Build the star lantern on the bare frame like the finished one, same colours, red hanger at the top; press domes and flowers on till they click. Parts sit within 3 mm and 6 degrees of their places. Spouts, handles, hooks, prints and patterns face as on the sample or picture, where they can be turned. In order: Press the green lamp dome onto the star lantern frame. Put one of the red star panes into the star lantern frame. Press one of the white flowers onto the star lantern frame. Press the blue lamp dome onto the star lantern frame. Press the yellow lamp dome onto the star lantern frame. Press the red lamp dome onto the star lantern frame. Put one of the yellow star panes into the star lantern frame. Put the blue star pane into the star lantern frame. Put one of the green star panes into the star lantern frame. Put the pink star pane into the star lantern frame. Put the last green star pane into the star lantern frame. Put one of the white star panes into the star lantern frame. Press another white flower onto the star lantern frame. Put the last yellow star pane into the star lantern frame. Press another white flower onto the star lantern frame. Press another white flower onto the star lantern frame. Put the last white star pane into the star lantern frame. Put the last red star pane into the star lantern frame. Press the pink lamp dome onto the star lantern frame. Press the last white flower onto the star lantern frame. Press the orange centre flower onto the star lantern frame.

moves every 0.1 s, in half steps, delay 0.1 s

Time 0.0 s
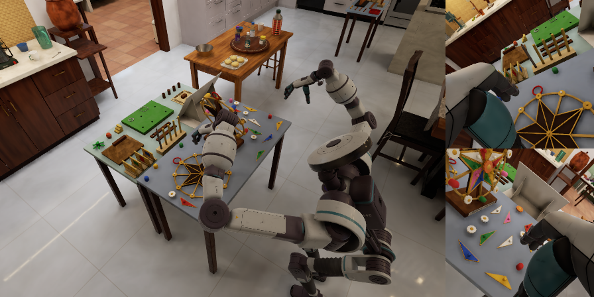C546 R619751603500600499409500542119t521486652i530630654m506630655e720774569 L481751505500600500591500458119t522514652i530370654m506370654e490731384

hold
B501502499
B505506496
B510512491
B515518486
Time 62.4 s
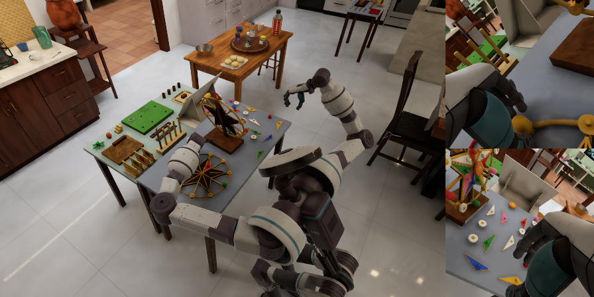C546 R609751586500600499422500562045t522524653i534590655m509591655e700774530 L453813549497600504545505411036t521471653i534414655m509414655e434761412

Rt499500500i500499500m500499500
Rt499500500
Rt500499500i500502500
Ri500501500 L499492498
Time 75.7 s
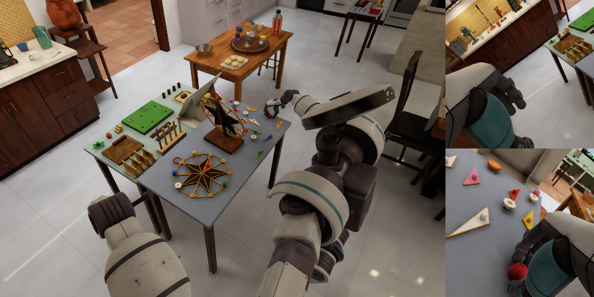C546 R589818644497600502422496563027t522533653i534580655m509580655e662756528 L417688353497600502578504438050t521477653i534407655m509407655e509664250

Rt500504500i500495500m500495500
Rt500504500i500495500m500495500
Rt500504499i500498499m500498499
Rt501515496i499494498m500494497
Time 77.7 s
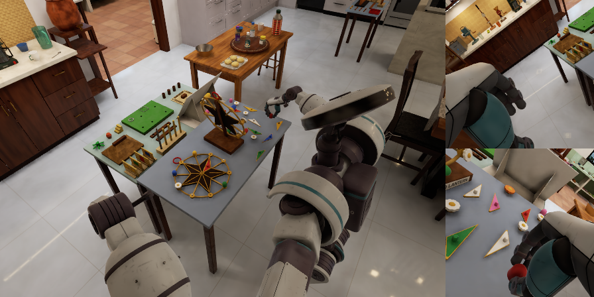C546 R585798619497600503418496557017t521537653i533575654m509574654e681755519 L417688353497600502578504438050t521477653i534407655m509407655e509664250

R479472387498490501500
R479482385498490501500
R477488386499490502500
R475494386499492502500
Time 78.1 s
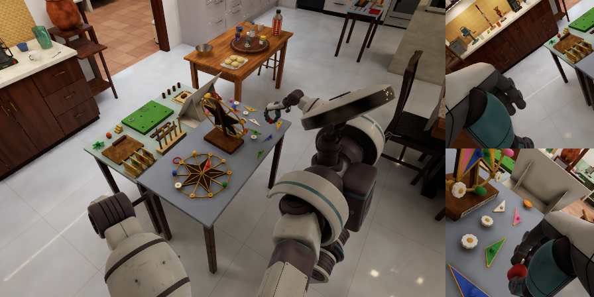C546 R581793597496600503415495552017t521537653i533575654m509574654e690756510 L417688353497600502578504438050t521477653i534407655m509407655e509664250

R472500385498492501500
R468506386498492501500e515526452
R465510389499492502500
R461514390499492502500
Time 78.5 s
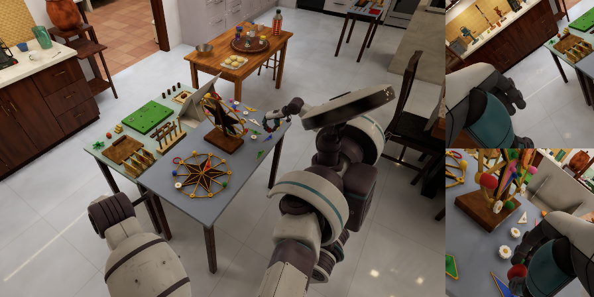C546 R575794574495600503412494547017t521537653i533575654m509574654e694762500 L417688353497600502578504438050t521477653i534407655m509407655e509664250

R460518393499492502500
R455520397499492502500
R449520398499492502500
R442518402500492500500e476536474
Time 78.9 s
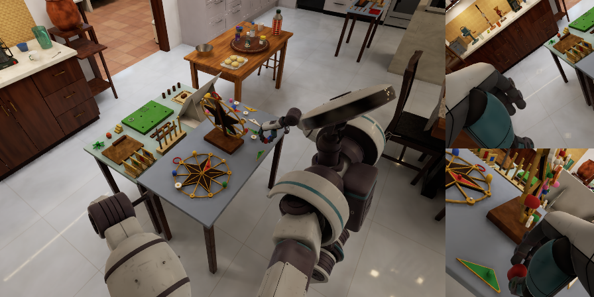C546 R566797552493600503410493542017t521537653i533575654m509574654e693767492 L417688353497600502578504438050t521477653i534407655m509407655e509664250

R437516406500492500500e464542477
R430514410498492501500e453542483
R424514414498492501500e447542489
R418510420499492502500e435544492
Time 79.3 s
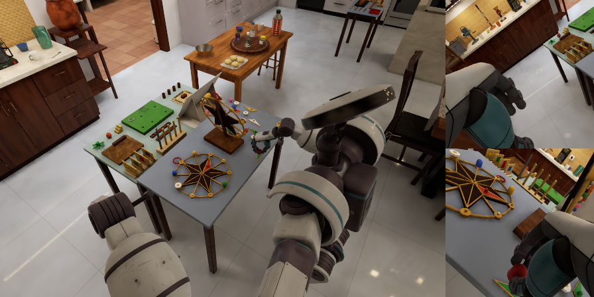C546 R552800533493600503408493537017t521537653i533575654m509574654e684776488 L417688353497600502578504438050t521477653i534407655m509407655e509664250

R415512423498492501500e427546492
R410506429500492500500
R409502431500494500500
R407506434498494501500
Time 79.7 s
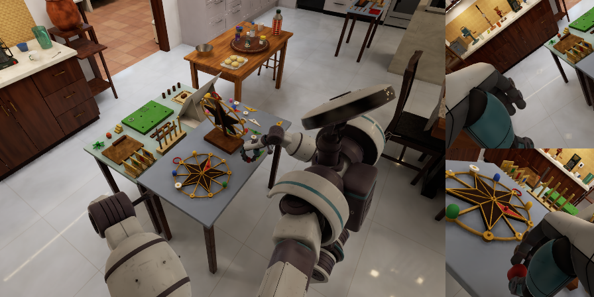C546 R534802518494600502406493533017t521537653i533575654m509574654e668785487 L417688353497600502578504438050t521477653i534407655m509407655e509664250

R404502437498494501500
R403500439500494500500
R403500439500494500500
R403500439500492500500
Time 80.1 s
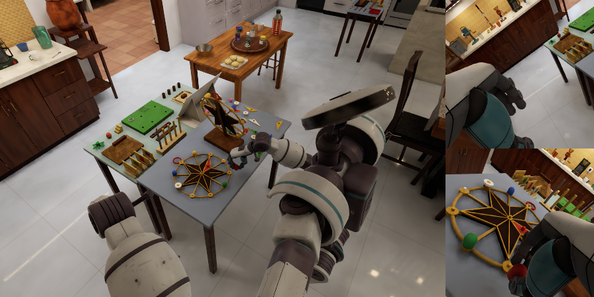C546 R514802504494600502404494529017t521537653i533575654m509574654e647792485 L417688353497600502578504438050t521477653i534407655m509407655e509664250

R401500440498492499500
R401498442498494501500e393518477
R400498444500494500500
R401498442500494500500
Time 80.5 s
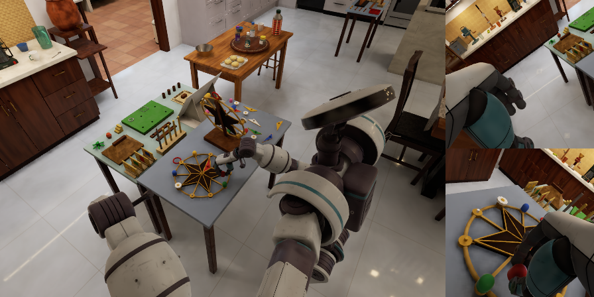C546 R494803492495600501403495524017t521537653i533575654m509574654e626795481 L417688353497600502578504438050t521477653i534407655m509407655e509664250

R399498442500494500500
R399500442500494500500e408490500
R398502443500494500500e414472542
R399504447498494501500e416462556
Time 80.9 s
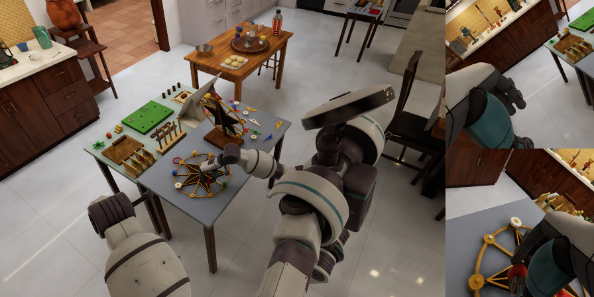C546 R473802480496600501402496520017t521537653i533575654m509574654e606793482 L417688353497600502578504438050t521477653i534407655m509407655e509664250

R404510449498494501500e419456557
R417516454498494501500e432456553
R438520466e451466538
R465528481e479486513
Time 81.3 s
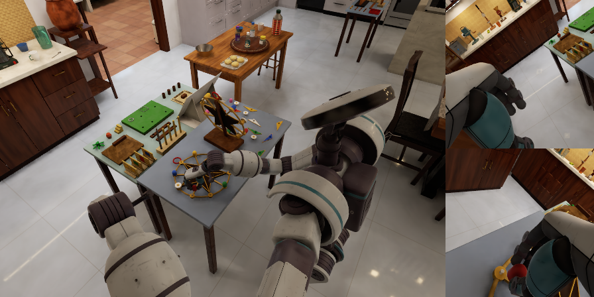C546 R456805470497600501401497516017t521537653i533575654m509574654e590785492 L417688353497600502578504438050t521477653i534407655m509407655e509664250

R488528493
R500518500
hold
hold
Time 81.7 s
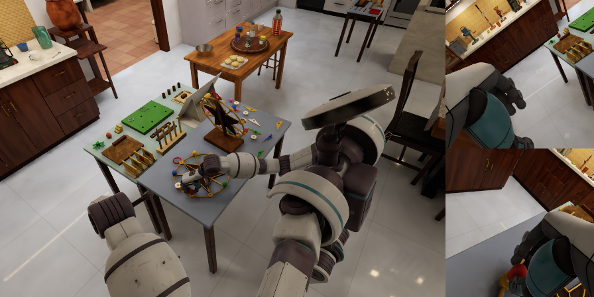C546 R454809469497600500401497516017t521537653i533575654m509574654e590785491 L417688353497600502578504438050t521477653i534407655m509407655e509664250

hold
R500502500
R502504499501500502500
R504508499504500505500
R504512499
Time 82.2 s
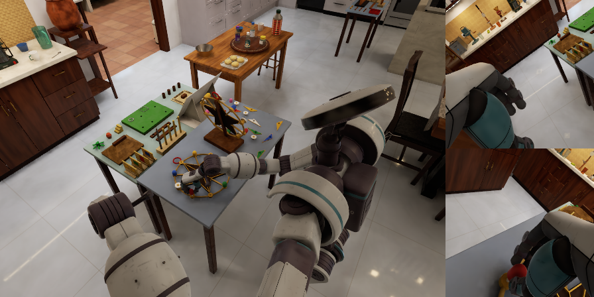C546 R454810469496600500401495516017t521537653i533575654m509574654e591785491 L417688353497600502578504438050t521477653i534407655m509407655e509664250

R502512499
R500510500
R500510500
R500510500
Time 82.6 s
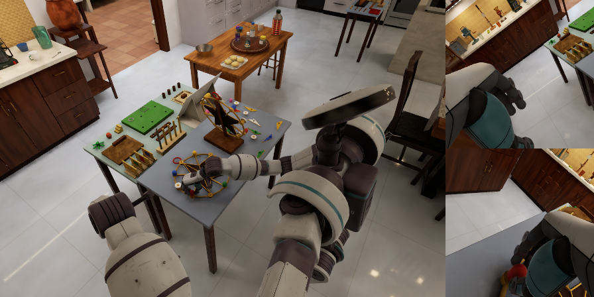C546 R455812469494600502401494516017t521537653i533575654m509574654e593786491 L417688353497600502578504438050t521477653i534407655m509407655e509664250

R500512500
R500516500
R499514502
R499510502
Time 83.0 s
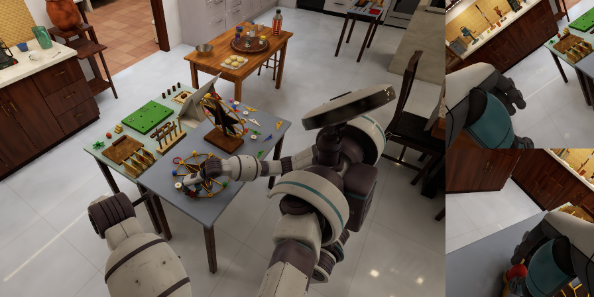C546 R455814469494600502401494516017t522537653i533575654m509574654e593786490 L417688353497600502578504438050t521477653i534407655m509407655e509664250

R501514502
R501518502
R501522502
R501524502
